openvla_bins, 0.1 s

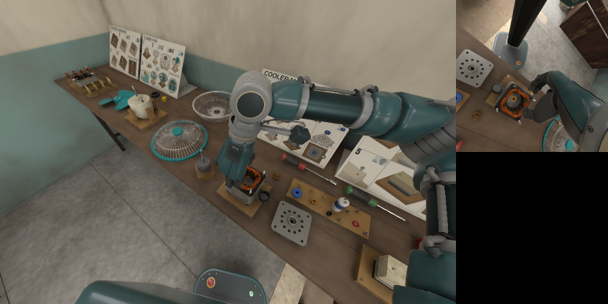R 45 51 441, 23 27 94, -51 85 -12, 42, tips 15 19 124, 24 76 125, 6 76 125, -10 40 66, -21 39 59. Base. Camera 565, 0 -65 -76

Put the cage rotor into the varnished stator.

125 126 129 127 125 134 118 129 126 128 128 130 128 128 130 128 128 128 128 128 128 128 128 128 128
